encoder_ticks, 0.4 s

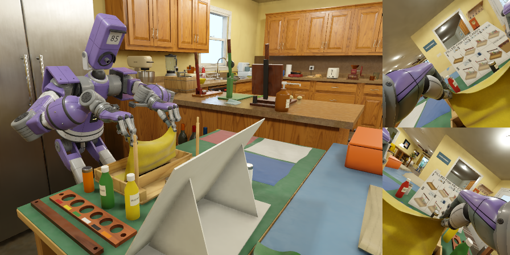R joints 90 48 -41 97 31 -57 38, 705 -266 162, 50 1 -86, 86 0 50, 0, tips 15 40 125, 24 49 125, 7 50 126, -10 43 56. L joints 112 9 -75 82 13 -77 72, 704 -58 162, 51 0 -86, -86 -1 -51, 0, tips 17 -40 126, 20 -51 126, 7 -45 63, -10 -43 55. Torso joints 318. Base. Camera 1345 -767 424, -60 76 -26, 79 62 1
3067,2599,1581,3151,2400,1403,2486,0,15,40,125,24,49,125,7,50,126,-10,43,56,3325,2148,1199,2980,2201,1168,2866,0,17,-40,126,20,-51,126,7,-45,63,-10,-43,55,318,0,0,2048

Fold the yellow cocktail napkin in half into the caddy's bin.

3096,2639,1607,3234,2451,1318,2491,0,16,55,120,22,42,123,6,43,122,-10,43,56,3366,2164,1220,3069,2244,1077,2858,0,16,-57,120,19,-36,120,7,-45,63,-10,-43,56,318,0,0,2048
